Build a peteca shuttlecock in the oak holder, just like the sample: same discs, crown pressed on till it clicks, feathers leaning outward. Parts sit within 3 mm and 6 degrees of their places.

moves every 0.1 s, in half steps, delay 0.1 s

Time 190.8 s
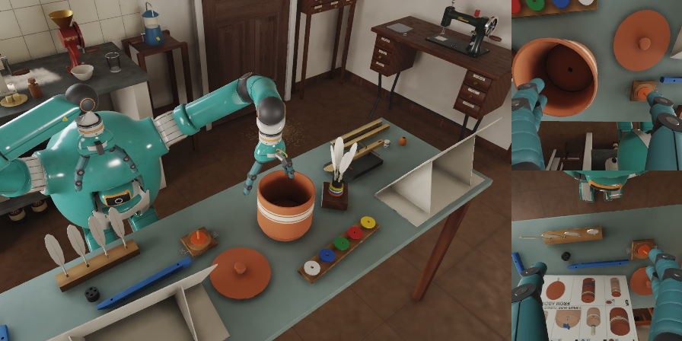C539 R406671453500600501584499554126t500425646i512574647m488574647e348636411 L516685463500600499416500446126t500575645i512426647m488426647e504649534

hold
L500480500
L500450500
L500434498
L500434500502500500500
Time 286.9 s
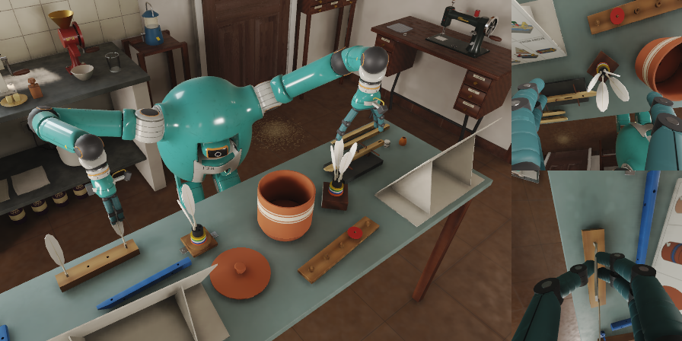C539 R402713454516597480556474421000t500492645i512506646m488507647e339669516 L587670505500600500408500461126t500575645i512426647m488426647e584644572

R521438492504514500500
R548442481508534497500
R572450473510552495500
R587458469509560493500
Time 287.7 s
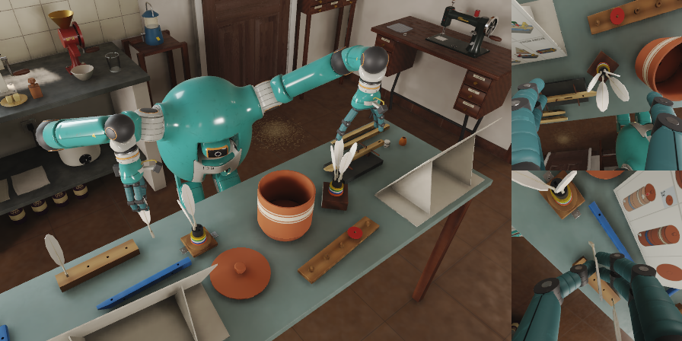C539 R430692446511598482497482402000t500492645i512506646m488507647e359663488 L587670505500600500408500461126t500575645i512426647m488426647e584643573

R599482486500552482500
R602486496500554484500
R599488510503556486500e574474471
R586494538503560492500
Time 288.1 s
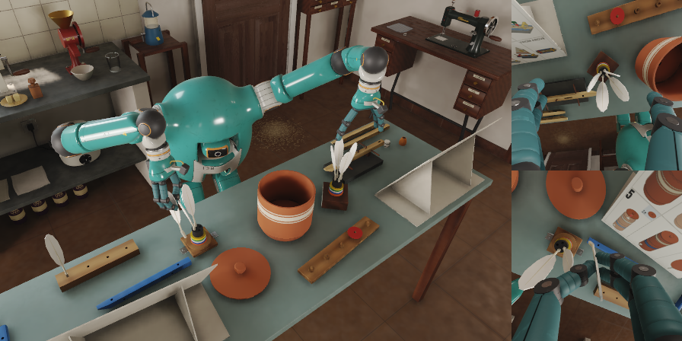C539 R453689444514597478456486411000t500492645i512506646m488507647e375660477 L587670505500600500408500461126t500575645i512426647m488426647e584643572

R566502564506560499500
R538512583507552507500
R514522585507542511500
R498532562505528510500
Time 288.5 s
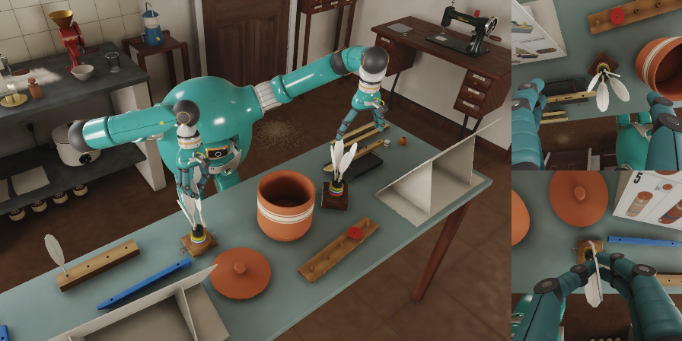C539 R464690459503598478425488435000t500492645i512506646m488507647e390654474 L587670505500600500408500461126t500575645i512426647m488426647e584643572

R491538533503516508500
R491526513
hold
R500500500
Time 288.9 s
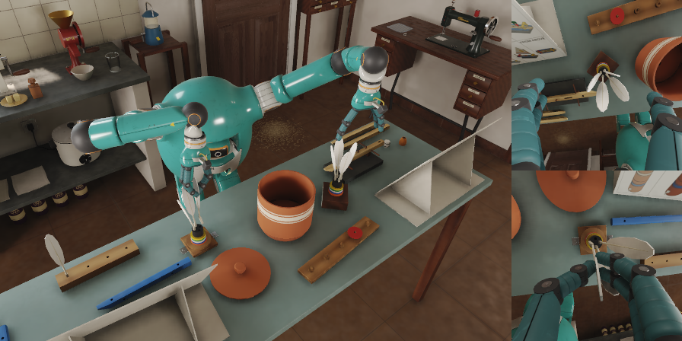C539 R463696465496598480419485444000t500492645i512506646m488507647e392654473 L587670505500600500408500461126t500575645i512426647m488426647e584643572

hold
hold
R500506500500500502500
R502510500500500504500
R502512500499498506500
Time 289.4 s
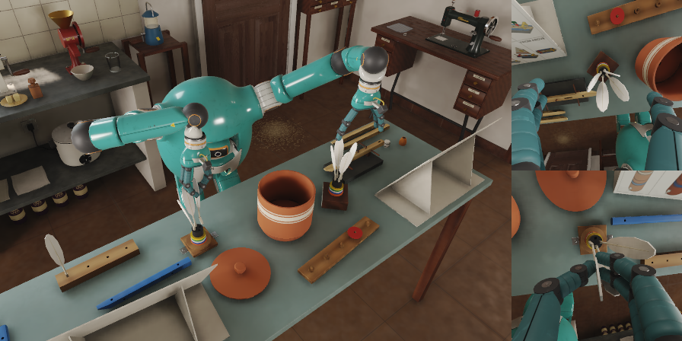C539 R463697465495598480419484444000t500492645i512506646m488507647e392654473 L587670505500600500408500461126t500575645i512426647m488426647e584643572

R502512500
R500508502498500502500
R500502502500500502500
hold
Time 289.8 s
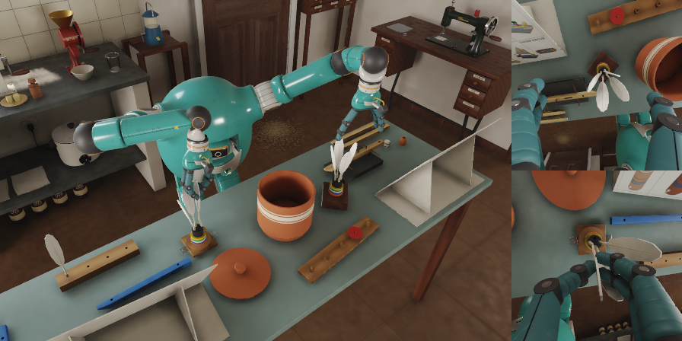C539 R463699465492598479420482443000t500492645i512506646m488507647e394655473 L587670505500600500408500461126t500575645i512426647m488426647e584644572

R500500500
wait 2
R496502498
R494504499498500500500
R494504501
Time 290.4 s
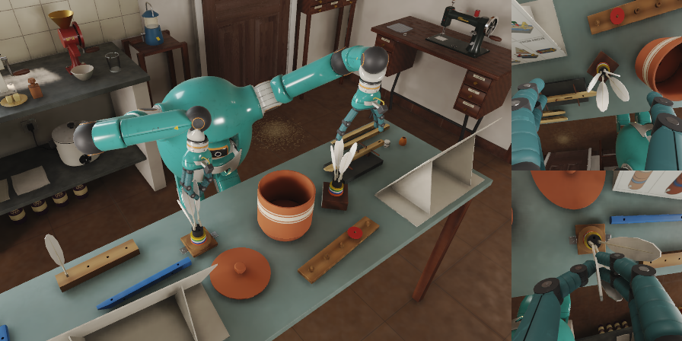C539 R463699465492598479420481443000t500492645i512506646m488507647e394655472 L587670505500600500408500461126t500575645i512426647m488426647e584643572

R496504500
R502506500500500504500e508490503
R508508499501500508500e520486502
R508504499501500506500e518490500
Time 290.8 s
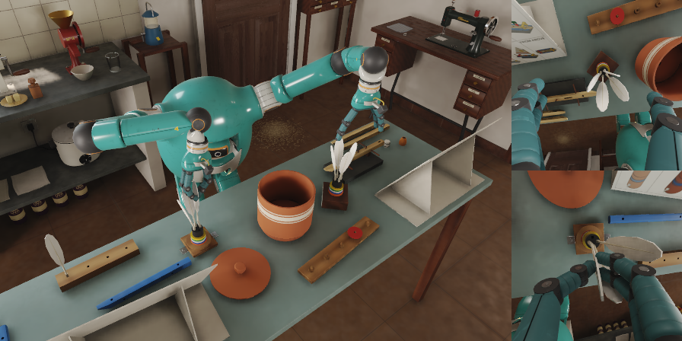C539 R462700465490597479420479443000t500492645i512506646m488507647e394654473 L587670505500600500408500461126t500575645i512426647m488426647e584644572

hold
hold
Rt500509496i500493497m500490495
R502500500500500502500
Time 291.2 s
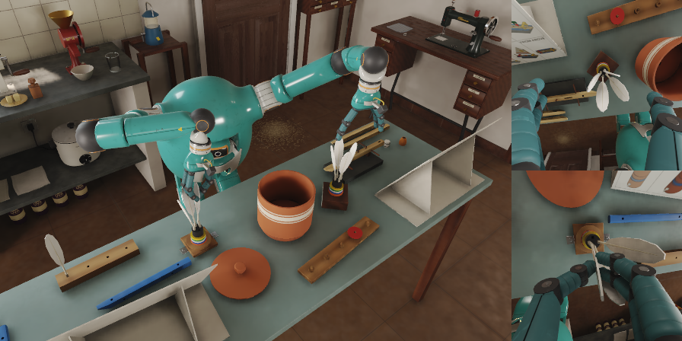C539 R463701465488597479421478443000t500492645i512506646m488507647e396653473 L587670505500600500408500461126t500575645i512426647m488426647e584643573

R514504501501498512500e532486501
R524508500502498522500e559476502
R524512500502500520500e559480502
R518514500501500514500e542488502
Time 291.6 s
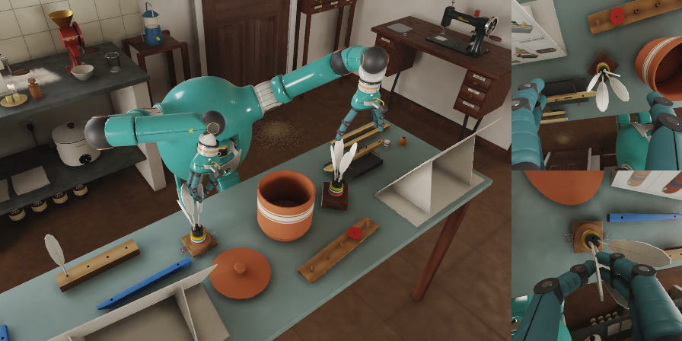C539 R466702465478596480424471442000t500492645i512506646m488506646e403650473 L587670505500600500408500461126t500575645i512426647m488426647e584643572

R508514499501500508500e522490504
R500514500e507492505
hold
R500504500
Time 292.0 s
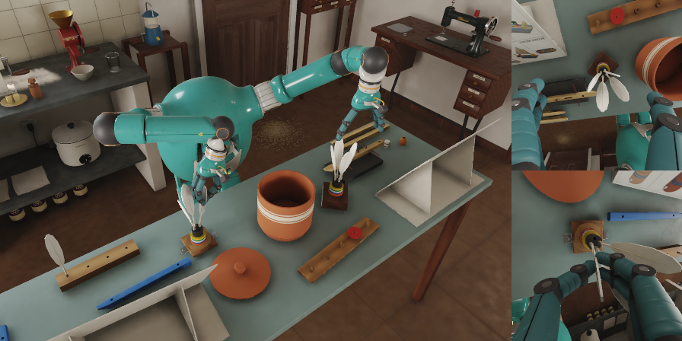C539 R468704465474594480425467442000t500492645i512506646m488506646e408648474 L587670505500600500408500461126t500575645i512426647m488426647e584644572

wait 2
Rt500507497i500495498m500493497
Rt500502499i500498499m500498499
Rt500499500i500501500m500501500
Rt500498500i500502500m500502500
Rt500497500i500503500m500503500
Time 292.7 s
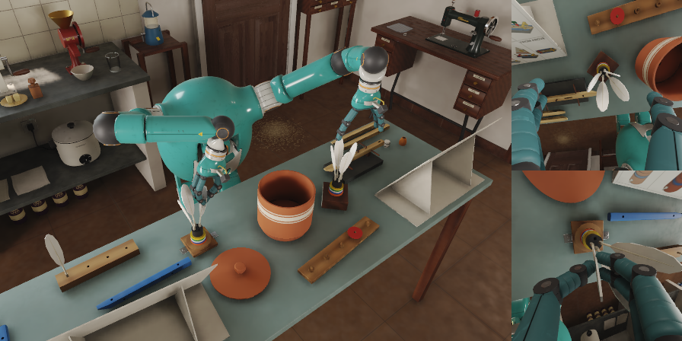C539 R468704465474594480425467442000t500491645i512507646m488507647e408648474 L587670505500600500408500461126t500575645i512426647m488426647e584644572

Rt500496500i500504500m500504500
Rt500494500i500506500m500506500
Rt500496500
Ri500504500
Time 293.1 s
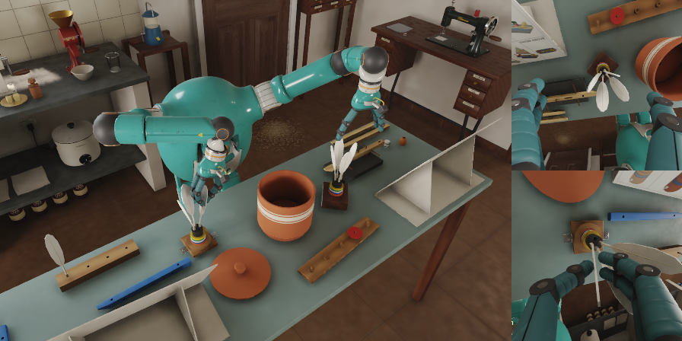C539 R468705465474594481425467442006t500487645i512510646m488510646e408648474 L587670505500600500408500461126t500575645i512426647m488426647e584644572

Rm500502500
hold
hold
R506472503
R511444509t500497500i500503500m500503500
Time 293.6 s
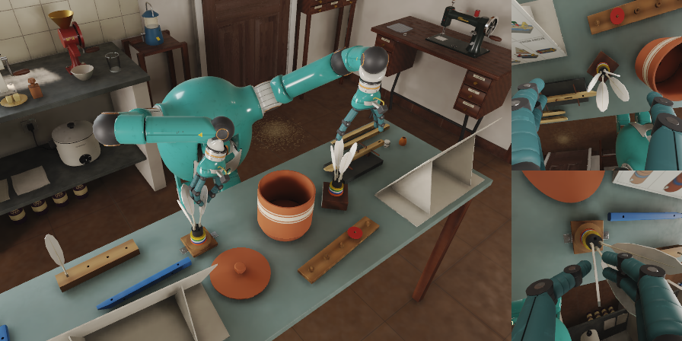C539 R468705465474594481425467442013t500484645i512515646m488515646e408648474 L587670505500600500408500461126t500575645i512426647m488426647e584644572

R513432511
R507436509500498500500m500502500
R480450496502490500500
R448464481504480500500
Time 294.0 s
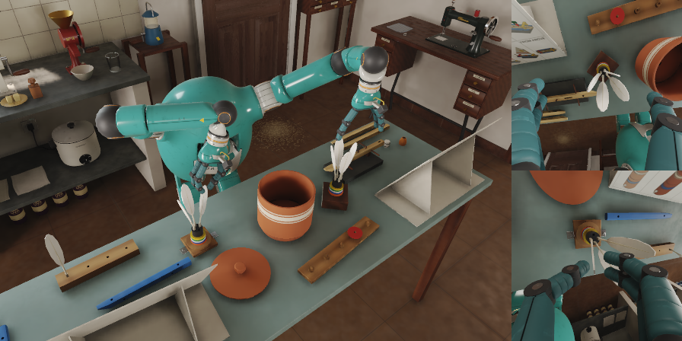C539 R470692467474595480425467442018t500482645i512517646m488517647e410643477 L587670505500600500408500461126t500575645i512426647m488426647e584644572

R419480470504474500500
R404494463504470500500e398518510
R400500461504468500500e395524516
R398500462506466501500e397530520
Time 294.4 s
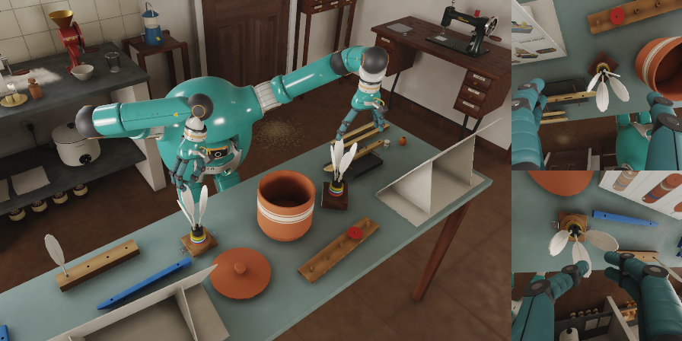C539 R454687461479595479437470428019t500481645i512517646m488517647e393645478 L587670505500600500408500461126t500575645i512426647m488426647e584644572

R398502462506464501500
R400504463504464500500
R402504465504464500500
R408504467504464500500
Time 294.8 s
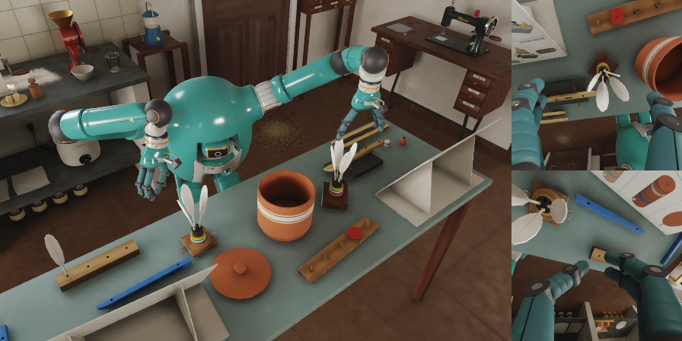C539 R432687453485596478459473413019t500481645i512518646m488517647e371653484 L587670505500600500408500461126t500575645i512426647m488426647e584643573

R417508472506464499500
R423510477506462497500
R428512481504462498500
R430512483504462498500
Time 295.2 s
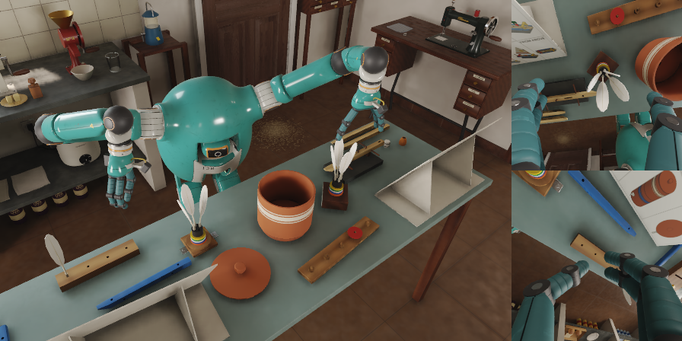C539 R416689447492597478480477405019t500481645i512518646m488517647e357661492 L587670505500600500408500461126t500575645i512426647m488426647e584643573

R430512481502462498500
R426512479502464498500
R420510480502464498500
R415508478500462498500
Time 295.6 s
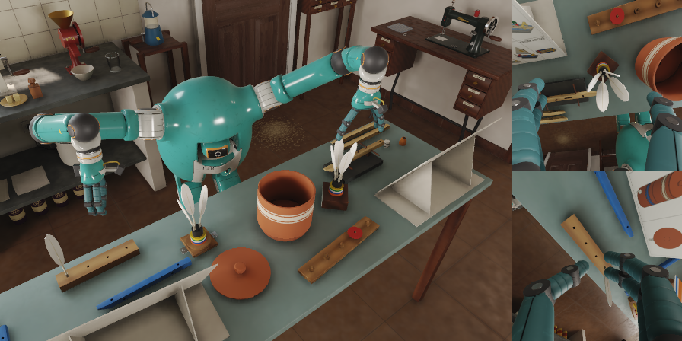C539 R398692442502598479511479403019t500481645i512518646m488517647e347666501 L587670505500600500408500461126t500575645i512426647m488426647e584643573

R415508476498462500500
R413508474498462500500e482518524
R411508472496462500500e486518519
R411510474496464500500e489514515
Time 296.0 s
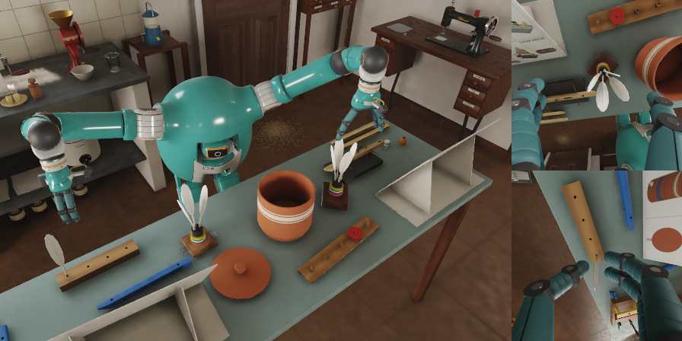C539 R379694437510597480537478410019t500481645i512518646m488517647e342670508 L587670505500600500408500461126t500575645i512426647m488426647e584643573

R430520479498472500500
R454526480498480500500
R477518488498488502500
R494506497
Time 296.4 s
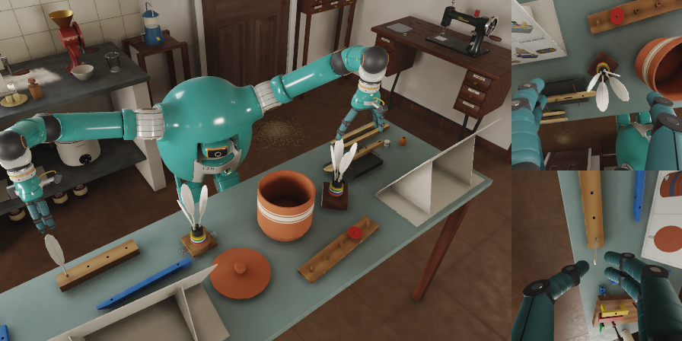C539 R364698432515597480555475421019t500481645i512518646m488517647e341672510 L587670505500600500408500461126t500575645i512426647m488426647e584644572

hold
hold
R504520496500502498500
R505542491
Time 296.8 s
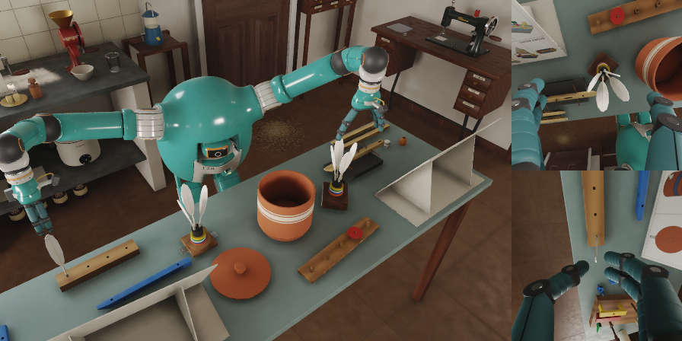C539 R363698431514597480557475422019t500481645i512518646m488517647e341672510 L587670505500600500408500461126t500575645i512426647m488426647e584644572

R507554489498500498500
R509556489498500498500t500503500i500497500m500497500
R509556489t500502500i500498500m500498500
R507550489i500497500m500498500
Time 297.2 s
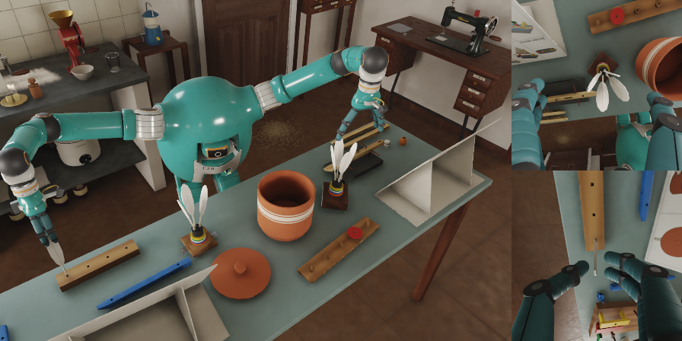C539 R364707429515597479556474422019t500482645i512518646m488517647e340673512 L587670505500600500408500461126t500575645i512426647m488426647e584644572

R505530493t500502499m500498499
Rt500506498i500495498m500495498
Rt500501500i500499500m500499500
Rt500503499i500497499m500497499
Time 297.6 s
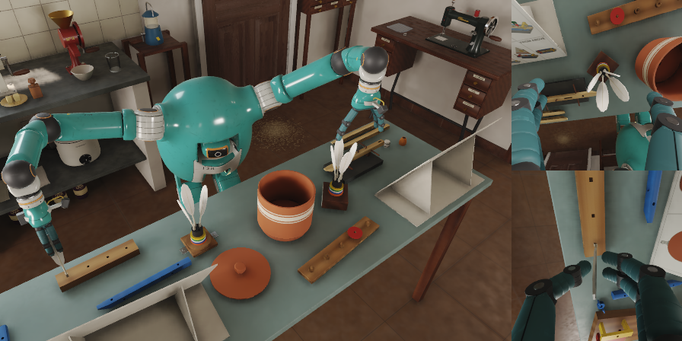C539 R366716428516597479556474421012t500485644i512514646m488514646e340673512 L587670505500600500408500461126t500575645i512426647m488426647e584644572

Rt500501502i500498501m500498501
Ri500497501m500497501
Rt500502501i500497501
Rt500504500i500496500m500496500
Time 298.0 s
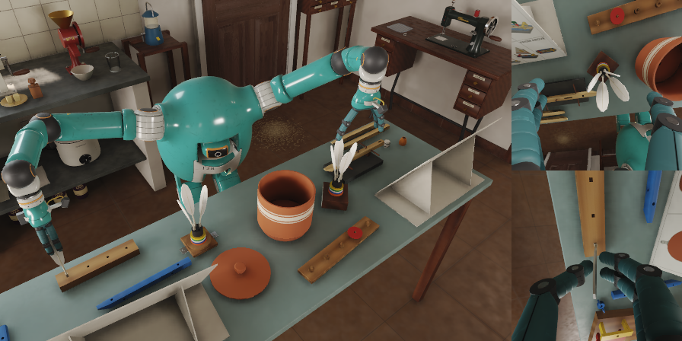C539 R366716428516596479556474421006t500488645i512511647m488511646e340673512 L587670505500600500408500461126t500575645i512426647m488426647e584644572

Rt500505500i500495500m500495500
Ri500495500m500495500
Rt500501500i500499500m500499500
Rt500504498i500497498m500497498
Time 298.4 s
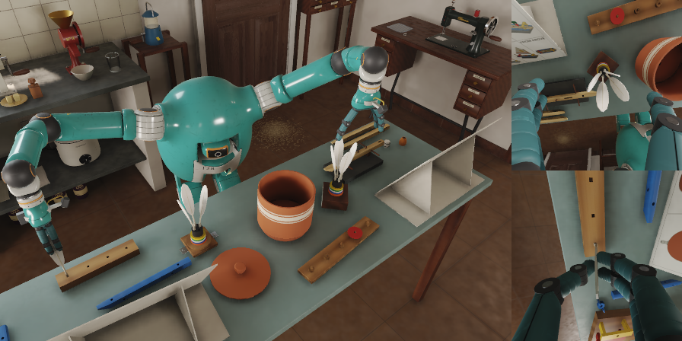C539 R366716428516596479556474421000t500491646i512507647m488508647e340673512 L587670505500600500408500461126t500575645i512426647m488426647e584644572

Rt500508496i500495497m500495497
Rt500510494i500493496m500493496
Rt500510495m500493497
Ri500493497m500492497
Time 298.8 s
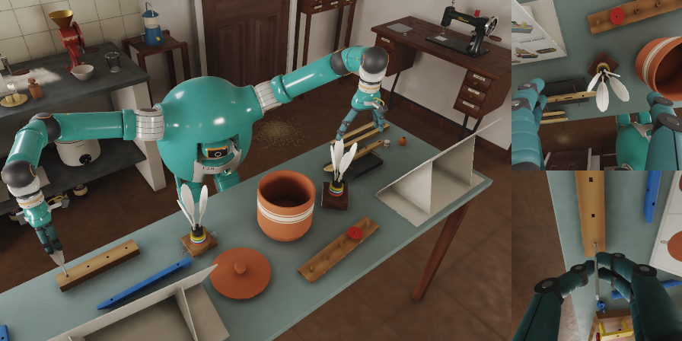C539 R366716428516596479556474421000t500492645i512506646m488507646e340673512 L587670505500600500408500461126t500575645i512426647m488426647e584644572

hold
hold
R500478500
R502456500500498500500
R512446501500488502500
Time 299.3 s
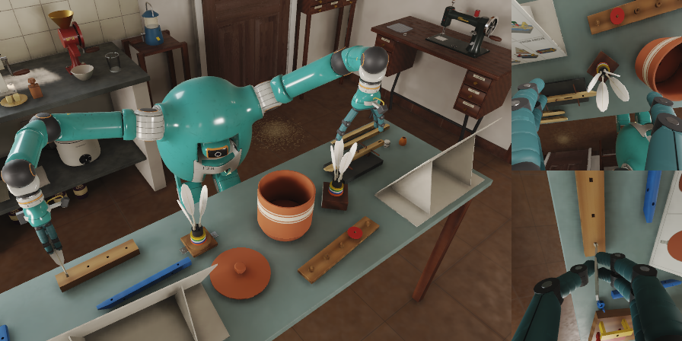C539 R366714428516596479556474421000t500492645i512506646m488507646e340673511 L587670505500600500408500461126t500575645i512426647m488426647e584644572

R526446503501476506500
R547460508499460510500
R565476512497444514500
R574486513500436516500
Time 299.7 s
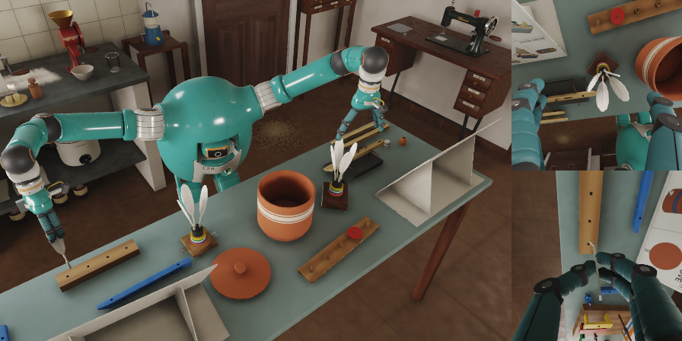C539 R371703429515597481570476433000t500492645i512506646m488507646e342670508 L587670505500600500408500461126t500575645i512426647m488426647e584644572

R576492513499434514500
R578494513501434512500
R580492512501434510500
R584490512501434510500
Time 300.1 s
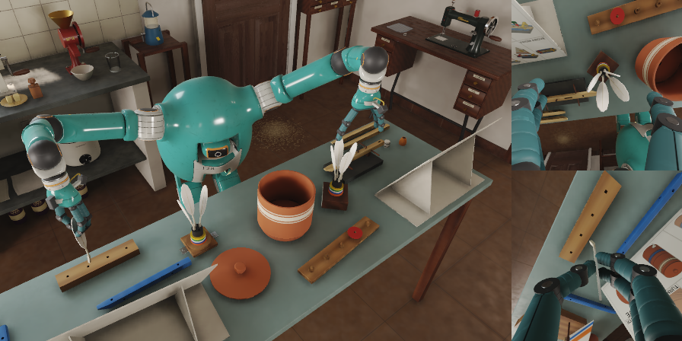C539 R386701431513598486594483469000t500492645i512506646m488507646e347668501 L587670505500600500408500461126t500575645i512426647m488426647e584644572

R586490512501434510500
R588490512501434508500e541476462
R592488511501434506500e545472464
R595486511500434504500
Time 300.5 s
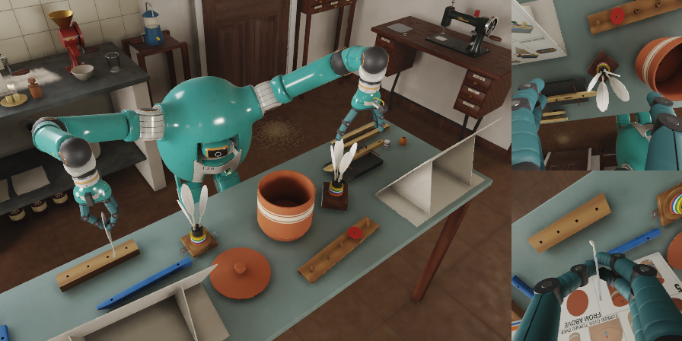C539 R406699434510599493597492525000t500492645i512506646m488507646e354664493 L587670505500600500408500461126t500575645i512426647m488426647e584644572

R595488511502434504500
R599486510502434504500
R603486510502434502500
R599486510502434502500e575478463
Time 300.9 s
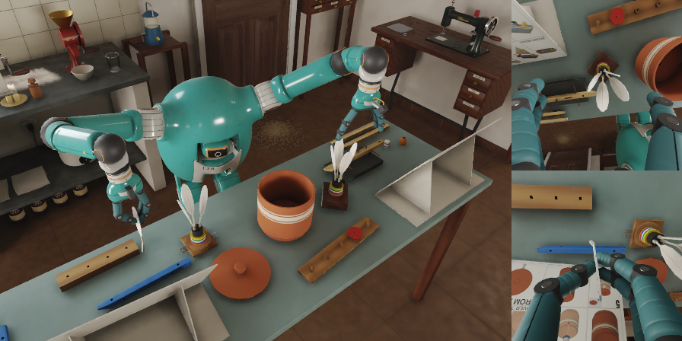C539 R428695437509600498572495569000t500492645i512506646m488507646e367659484 L587670505500600500408500461126t500575645i512426647m488426647e584644572

R594486511502434502500
R584486516504434500500
R574490519506434497500
R562492520506434497500
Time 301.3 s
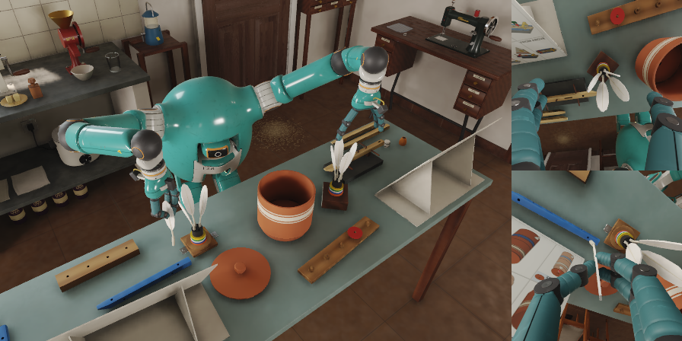C539 R448692440507600504530494595000t500492645i512506646m488507646e384655476 L587670505500600500408500461126t500575645i512426647m488426647e584644572

R552494523506434497500e551494485
R541496528506434497500e539496490
R529498531506434497500e531500491
R515502533508434495500e517506492
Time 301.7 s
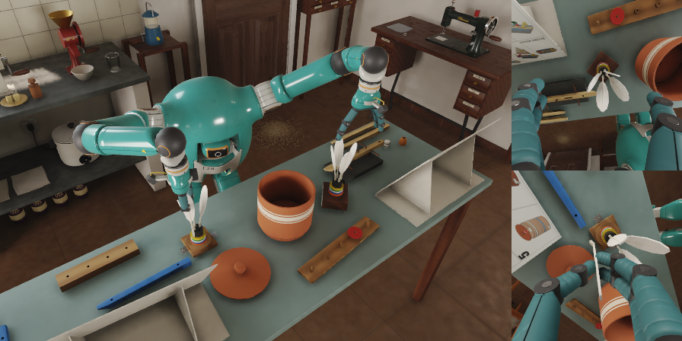C539 R460691445505599511481490598000t500492645i512506646m488507646e394655472 L587670505500600500408500461126t500575645i512426647m488426647e584644572

R505506534510438495500e506506495
R497522530508454497500e495514494
R495532527506470497500e487516495
R493524515504486498500
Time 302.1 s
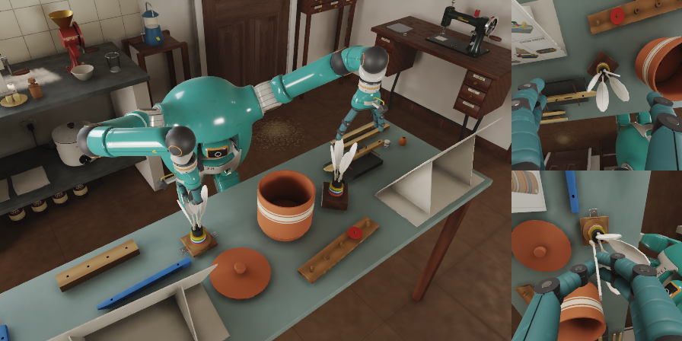C539 R462693453501598518440486579000t500492645i512506646m488507646e396657471 L587670505500600500408500461126t500575645i512426647m488426647e584644572

hold
hold
Rt500509496i500494498m500491496
hold
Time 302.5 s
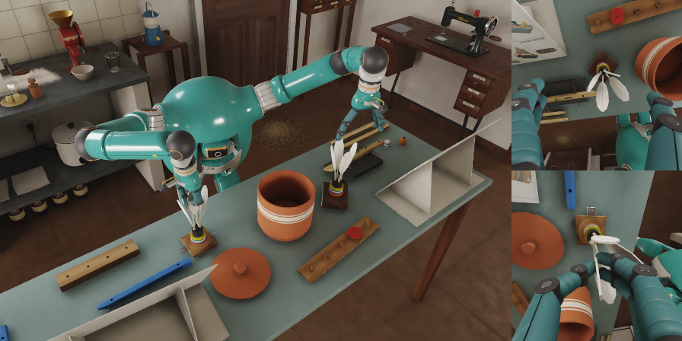C539 R461696455500598520435485575000t500492645i512506646m488507646e394658471 L587670505500600500408500461126t500575645i512426647m488426647e584644572

R502504498502502502500
R503508494502504502500
R503510494502504502500
R504510496502504502500
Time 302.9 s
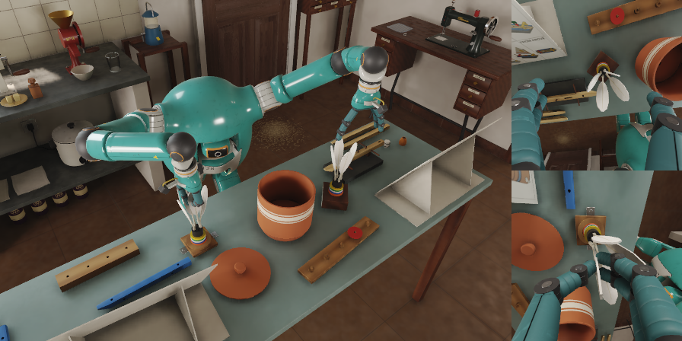C539 R462697454500598521437484576000t500492645i512507646m488507646e395658471 L587670505500600500408500461126t500575645i512426647m488426647e584644572

R502506498502502502500
hold
hold
hold
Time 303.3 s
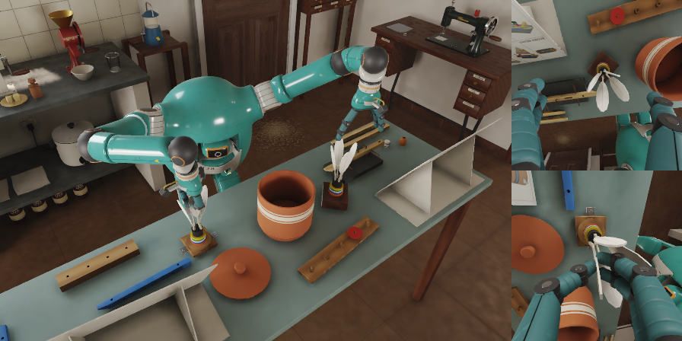C539 R462698454499597522438482576000t500492645i512507646m488507646e396659470 L587670505500600500408500461126t500575645i512426647m488426647e584644572

R500502500498498502500
hold
R500500500500496502500
hold
hold
